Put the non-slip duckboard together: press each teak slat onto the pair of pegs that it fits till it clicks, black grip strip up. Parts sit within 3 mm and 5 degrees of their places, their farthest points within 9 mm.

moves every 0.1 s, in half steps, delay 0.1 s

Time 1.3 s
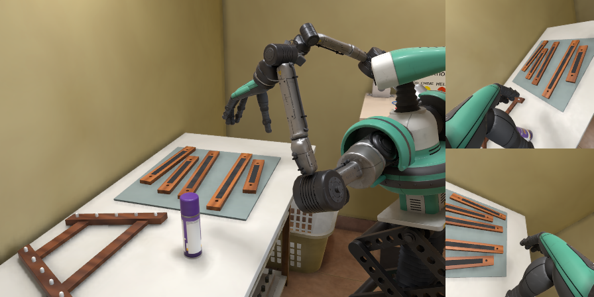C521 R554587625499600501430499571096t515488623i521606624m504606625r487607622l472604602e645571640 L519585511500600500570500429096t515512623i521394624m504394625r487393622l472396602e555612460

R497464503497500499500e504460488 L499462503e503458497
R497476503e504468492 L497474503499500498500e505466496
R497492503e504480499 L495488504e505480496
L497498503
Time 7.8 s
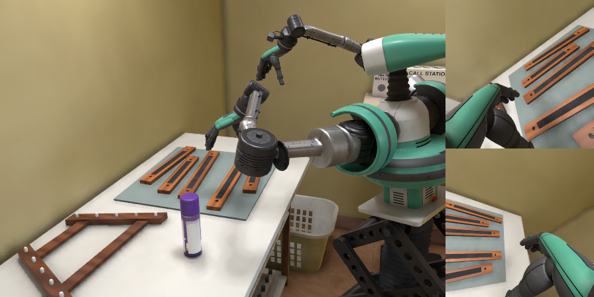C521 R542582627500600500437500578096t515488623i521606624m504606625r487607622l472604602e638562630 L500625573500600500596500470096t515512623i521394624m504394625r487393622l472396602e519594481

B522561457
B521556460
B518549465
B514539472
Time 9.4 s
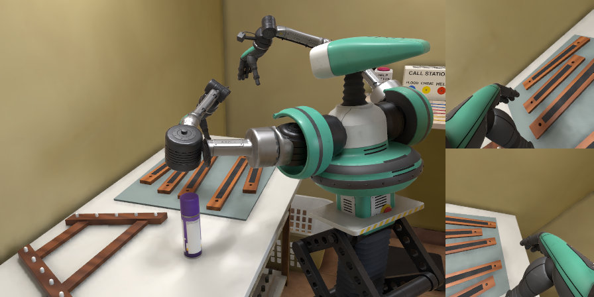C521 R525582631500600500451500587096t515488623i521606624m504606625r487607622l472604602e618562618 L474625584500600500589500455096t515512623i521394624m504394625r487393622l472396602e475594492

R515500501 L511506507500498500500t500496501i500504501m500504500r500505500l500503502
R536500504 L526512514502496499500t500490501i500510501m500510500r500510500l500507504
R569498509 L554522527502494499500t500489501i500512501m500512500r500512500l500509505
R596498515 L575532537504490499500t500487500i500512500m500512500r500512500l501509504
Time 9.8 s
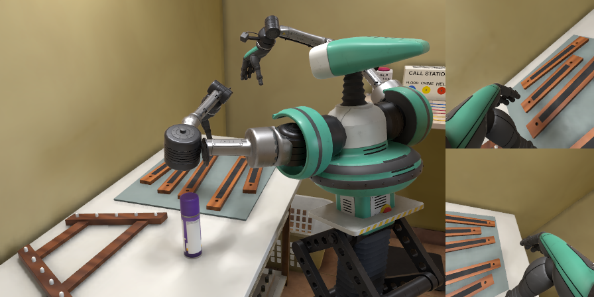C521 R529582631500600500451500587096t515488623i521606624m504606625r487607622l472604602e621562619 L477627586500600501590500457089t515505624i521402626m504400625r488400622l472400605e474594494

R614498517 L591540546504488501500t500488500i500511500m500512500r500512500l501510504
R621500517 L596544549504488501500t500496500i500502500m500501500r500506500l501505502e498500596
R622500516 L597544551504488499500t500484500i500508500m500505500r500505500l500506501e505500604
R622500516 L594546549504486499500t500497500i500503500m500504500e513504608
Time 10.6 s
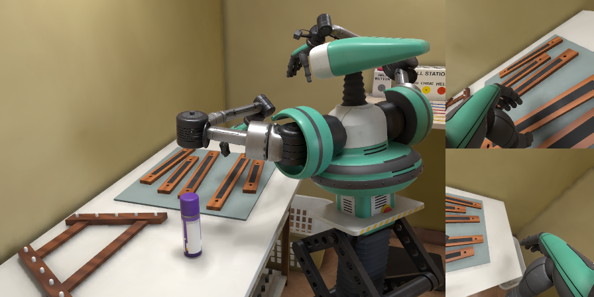C521 R576582638499600500451499587096t515488623i521606624m504606625r487607622l472604602e662571625 L514645606500600507596502473057t515488625i521416626m504415625r488414622l472413609e478596531

R622498516 L575554539504490499500e552476586
R622500514 L559554530504492499500e545498567
R620498515 L533542516
R620498515 L513530506502498499500
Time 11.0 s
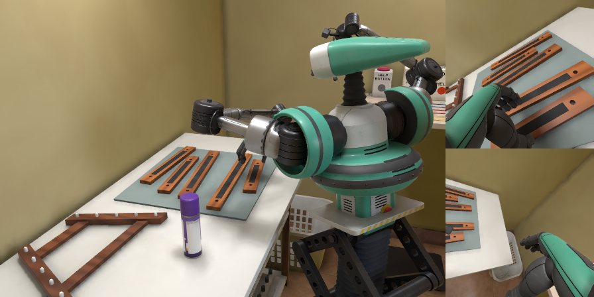C521 R601582641499600500451500587096t515488623i521606624m504606625r487607622l472604602e682579618 L529656614500600510598502479060t515490625i521416626m504415625r488414622l472413609e488592549

R620500515 L502516499i500499500
R618500515
R607500515 L500500500
R593498511
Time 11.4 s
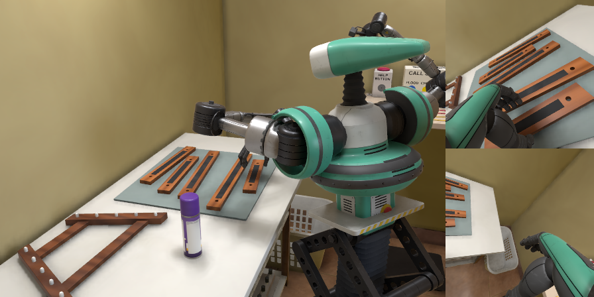C521 R622582644499600500451500587096t515488623i521606624m504606625r487607622l472604602e698588608 L529659614500599510598502480060t515490625i521416626m504415625r488415622l472413609e489594552

R565498509
R540498505
R518500502
hold
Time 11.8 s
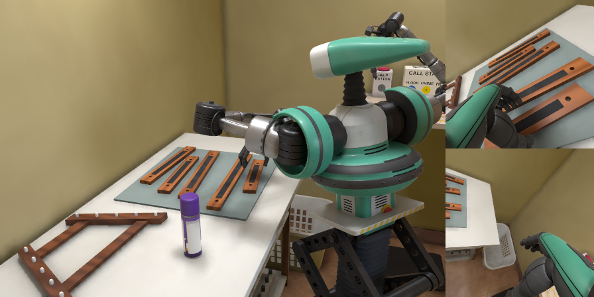C521 R637581646500600500451500587096t515488623i521606624m504606625r487607622l472604602e703593601 L529659614500599510598502480060t515490625i521415626m504415625r488415622l472413609e489594551

hold
hold
L499512504
L501524508499500503500
L501538508
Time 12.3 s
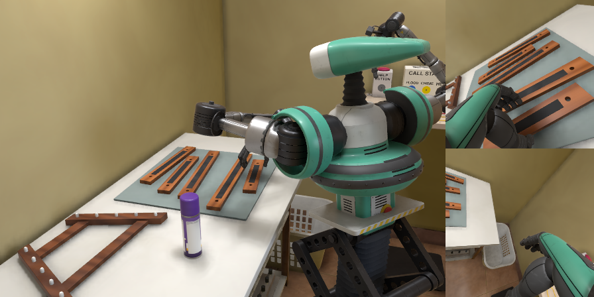C521 R637581646500600500451500587096t515488623i521606624m504606625r487607622l472604602e704593601 L529660614500599510598502480060t515490625i521415626m504415625r488414622l472413609e489594552

L502542506
L501540502
L500532500
L499522498e503504503
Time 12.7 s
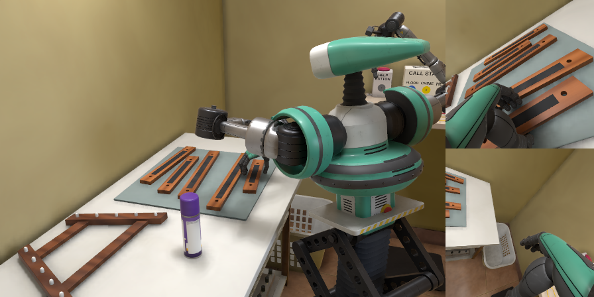C521 R637582646500600500451500587096t515488623i521606624m504606625r487607622l472604602e704593601 L529668615499600510598503480060t515490625i521415626m504415625r488415622l472413609e491598554

L500514500
hold
hold
hold
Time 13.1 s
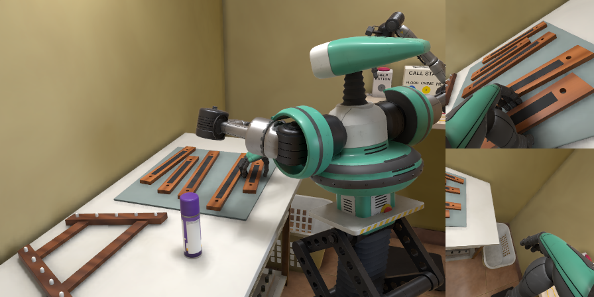C521 R637582646500600500451500587096t515488623i521606624m504606625r487607622l472604602e704593601 L529671616499599510598503480060t515491625i521415626m504415625r488414622l472413609e491599554

L499504498
L499506498
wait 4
L500502500t500496500i500504500m500504500r500504500l500506500
L500498500m500505500r500505500
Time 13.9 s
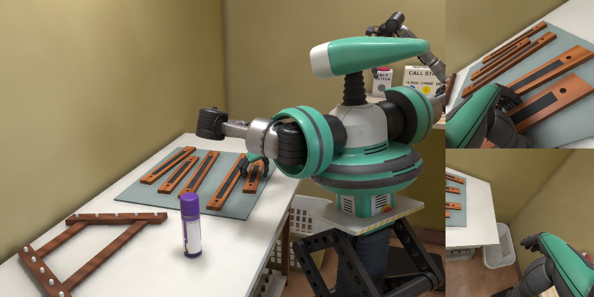C521 R637582646500600500451500587096t515488623i521606624m504606625r487607622l472604602e704593601 L529671615499599510598503480060t515491625i521415626m504415625r488415622l472413609e491599554

Li500504500r500505500l500506500
Lt500496500i500505500m500505500r500505500l500506500
Lt500496500i500505500m500505500r500505500l500506500
Lt500496500i500505500m500505500r500505500l500506500
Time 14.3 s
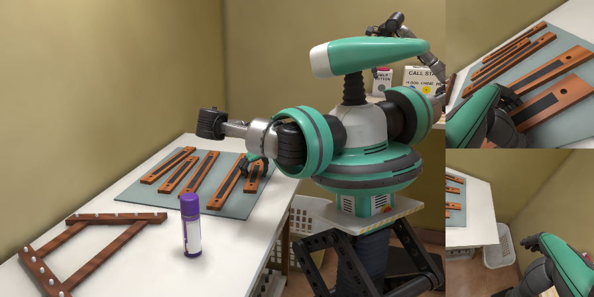C521 R637582646500600500451500587096t515488623i521606624m504606625r487607622l472604602e704593601 L529670616499600510598503480050t515486625i521421626m504421625r488421622l472422609e491599554

Lt500496500i500506500m500505500r500505500l500506500
Lt500501500i500506500m500499500r500505500l500505500
Lt500494499i500503499m500501499r500502500l500501500
Lt500486498i500504499m500502499
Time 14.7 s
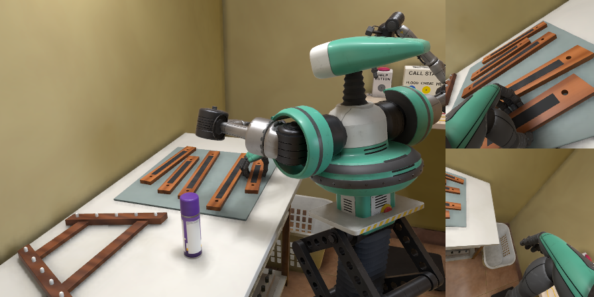C521 R637582646500600500451500587096t515488623i521606624m504606625r487607622l472604602e704593601 L529670616499600510598503480047t515487625i521426626m504424625r488426622l472429609e491599554

Lt501479496i500506498m500504499r500501500l500498500
Lt501481497i500508499
Lt500482497i500511498m500506499r500503499l500501500
L500490500
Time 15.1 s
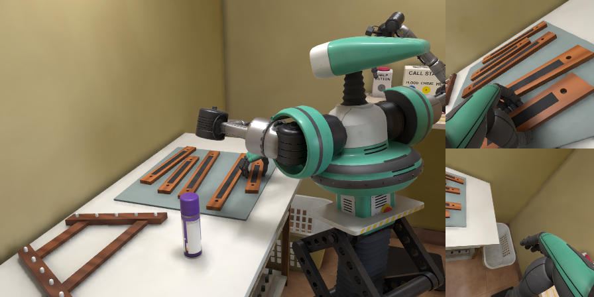C521 R637582646500600500451500587096t515488623i521606624m504606625r487607622l472604602e704593601 L529670616499600510598503480044t516483624i521424625m504424625r487425622l472427609e491599554

L500476500
L492454494
L478432485500502500500
L453426468e461458444
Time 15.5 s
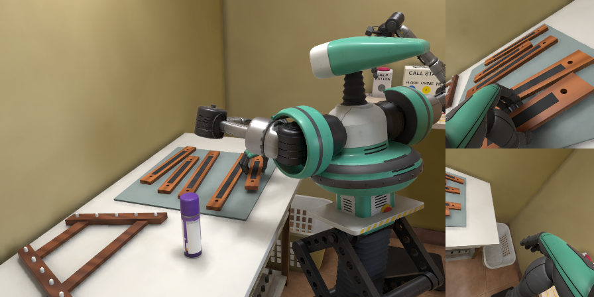C521 R637582646500600500451500587096t515488623i521606624m504606625r487607622l472604602e704593601 L528664615499599510598503480044t516484624i521425625m504425625r487425622l472429609e490597553

L428436453500504500500e450464418
L410456443500504500500e444474395
L402470439500506500500e446486379
L399480438500504500500e454498372
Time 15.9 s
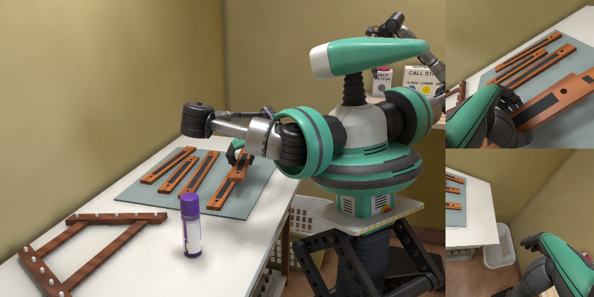C521 R637582646500600500451500587096t515488623i521606624m504606625r487607622l472604602e704593601 L513653606500599510597503477044t516484624i521425625m504425625r487425621l472429609e481591538

L399486438500504500500e466510370
L401494437500504500500e480514371
L399496438501504502500
L399498436501504502500
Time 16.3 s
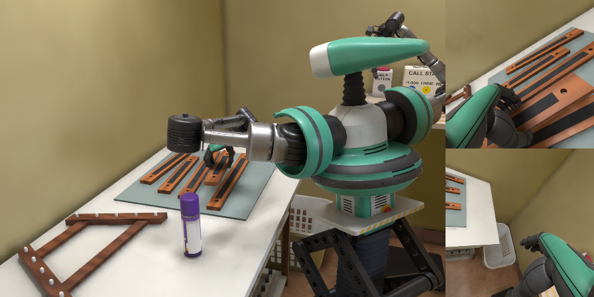C521 R637581646500600500451500587096t515488623i521606624m504606625r487607622l472604602e704593601 L493651593500599510596502474044t516484624i521425625m504425625r487425621l472429609e474592512

L398500434500504500500
L399500436500504500500
L399498436500504500500
L399498436
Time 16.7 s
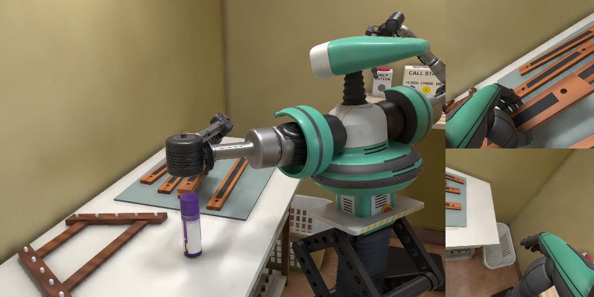C521 R637582646500600500451500587096t515488623i521606624m504606625r487607622l472604602e704593601 L473651580501599510596502470044t516484624i521425625m504425625r487425621l472429609e476597486

L399498436501504502500
L399498438501504502500e537524432
L399500438500504500500e535526443
L399498438500504500500e529524456
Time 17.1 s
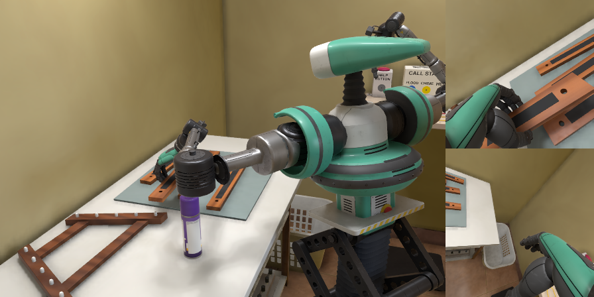C521 R637582646500600500451500587096t515488623i521606624m504606625r487607622l472604602e704593601 L452651567501599510595502468044t516484624i521425625m504425625r487425621l472429609e483602470

L399498436501504502500
L399498436499504503500t499482497
L399498436498504501500
L399498436500504500500
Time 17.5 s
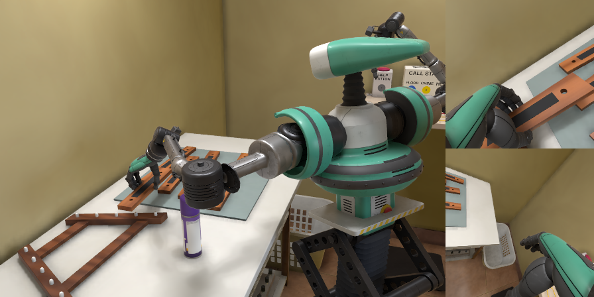C521 R637581646500600500451500587096t515488623i521606624m504606625r487607622l472604602e704593601 L432651555502600510594502465044t515484624i521425625m504425625r487425621l472429609e488605462

L399500436501504502500e505504496
L399498436501504502500e496504506
L399498438501504502500e490502514
L401500437500504500500
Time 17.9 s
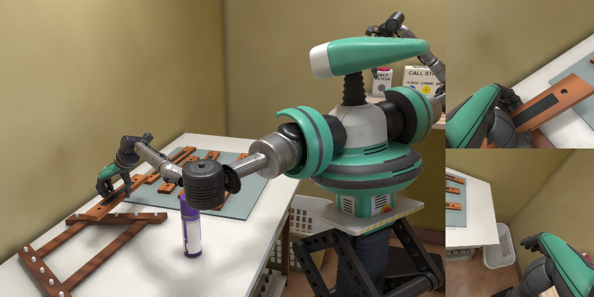C521 R637581646500600500451500587096t515488623i521606624m504606625r487607622l472604602e704593601 L412651542503599510592501462044t515484624i521425625m504425625r487425621l472429609e488606462

L399502438499504503500
L401508436499504503500
L401514437498504501500
L410520443500504500500
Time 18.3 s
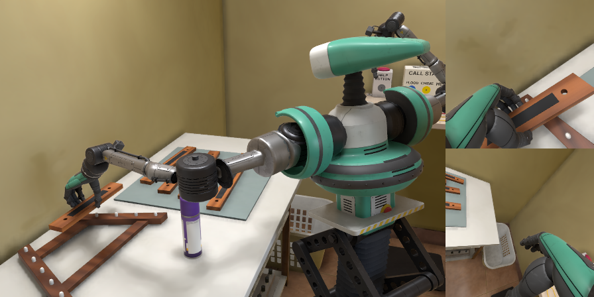C521 R637582646500600500451500587096t515488623i521606624m504606625r487607622l472604602e704593601 L394652531503600510591501459044t515484624i521425625m504425625r487425621l472429609e484604467

L424528455
L449532469
L476530485499500503500
L494522494
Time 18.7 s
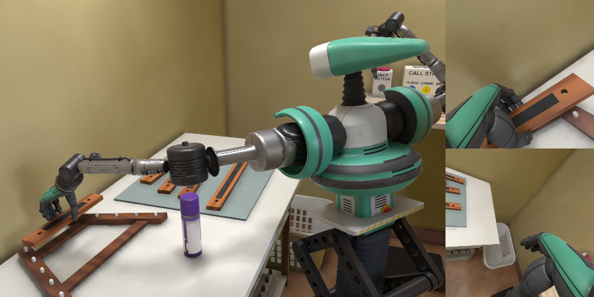C521 R637582646500600500451500587096t515488623i521606624m504606625r487607622l472604602e704593601 L378658521504599510590501457044t515484624i521425625m504425625r487425621l472429609e478600479

hold
L501502502
hold
hold
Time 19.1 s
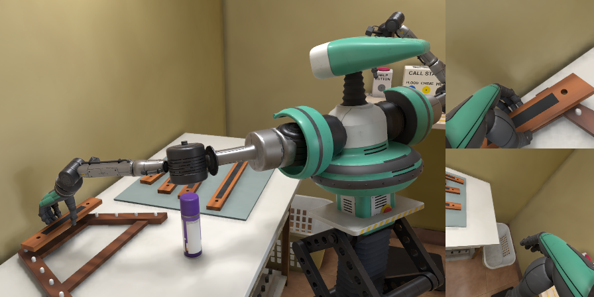C521 R637581646500600500451500587096t515488623i521606624m504606625r487607622l472604602e704593601 L378660520503600510590502457044t515484624i521425625m504425625r487425621l472429609e478601481

L495500498501500504500
L490500495503500508500
L482500491505500513500
L475500490508502516500
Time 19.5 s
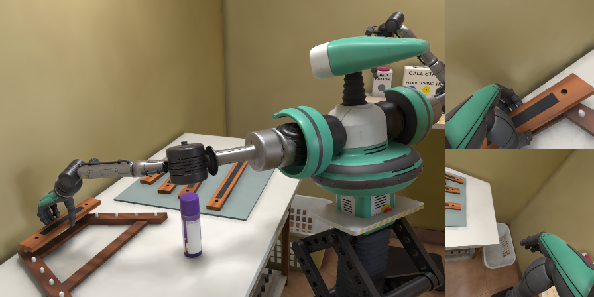C521 R637582646500600500451500587096t515488623i521606624m504606625r487607622l472604602e704593601 L376661520500599511590505457044t515484624i521425625m504425625r487425621l472429609e478601481

L471500489509502520500
L473502489507500519500
L480502492505500515500
L487500494503500509500
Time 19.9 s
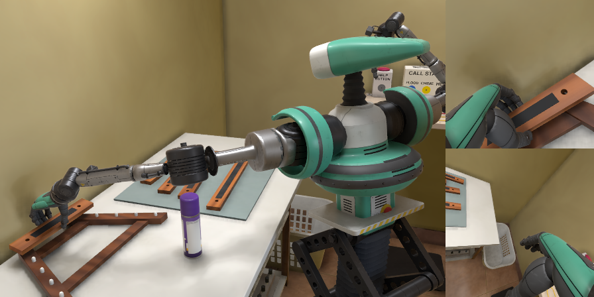C521 R637582646500600500451500587096t515488623i521606624m504606625r487607622l472604602e704593601 L370661518487598516588518457044t515484624i521425625m504425625r487425621l472429609e478602481

hold
hold
hold
L499506498
L501512497
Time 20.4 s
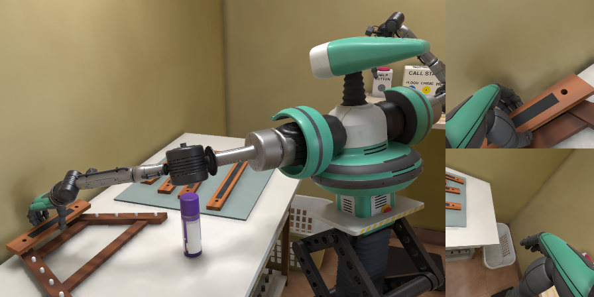C521 R637582646500600500451500587096t515488623i521606624m504606625r487607622l472604602e704593601 L369661518484597517588522457044t515484624i521425625m504425625r487425621l472429609e477602481

L501516497
L500516500
L500512500
L500506500
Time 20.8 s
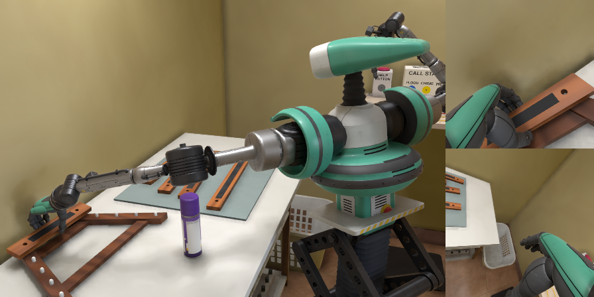C521 R637581646500600500451500587096t515488623i521606624m504606625r487607622l472604602e704593601 L369664518485597517588521457044t515484624i521425625m504425625r487425621l472429609e477603483

L500502500
hold
hold
hold
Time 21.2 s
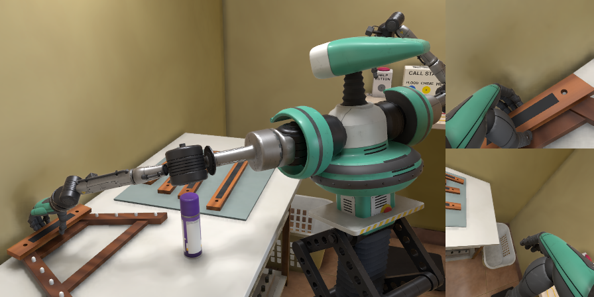C521 R637582646500600500451500587096t515488623i521606624m504606625r487607622l472604602e704593601 L369665518485597517588521457044t515484624i521425625m504425625r487425621l472429609e477603483

L499502498t500491499i499505499m500503499r501501500
Lt500501500i500501500m500501500r500501500
L502502499i500499500m500499500r500499500l500499500
L502500499t500502500i500499500m500498500r500499500l500498500
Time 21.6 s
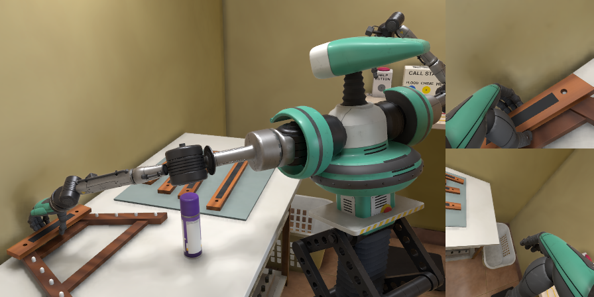C521 R637582646500600500451500587096t515488623i521606624m504606625r487607622l472604602e704593601 L369665518485597517588521457045t515484624i521424625m504424625r488424622l472429609e477603484

L504492499500498500500t500502500i500498500m500498500r500498500l500497500
L508484497499498496500t500503500i500498500m500497500r500497500l500496500
L514480497497500492500t500504500i500495500m500496500r500494500l500491500
L518484498496500489500t500502500m500496500l501492500
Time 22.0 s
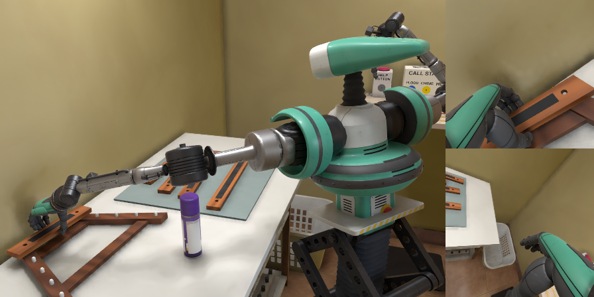C521 R637582646500600500451500587096t515488623i521606624m504606625r487607622l472604602e704593601 L370664517486598516588520458051t515487624i521421625m504421625r487422622l472426609e477603482

L522488496495500485500i500497500m500498500r500497500l501494500
L522492496495500485500l500496500
L522494496495500485500
L521498495495500485500
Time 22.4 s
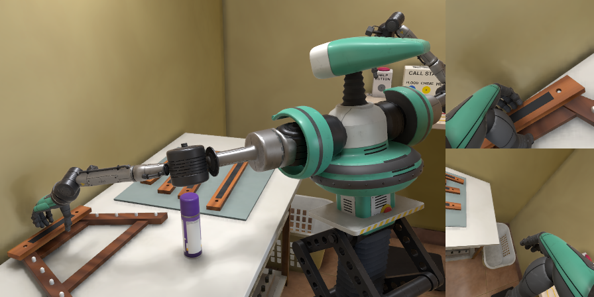C521 R637582646500600500451500587096t515488623i521606624m504606625r487607622l472604602e704593601 L373662517493599513590512457056t515489624i521418625m504418625r487417622l473418609e478602480

L520508495493498487500l500499500
L516520497494498489500
L508528499
L506538498
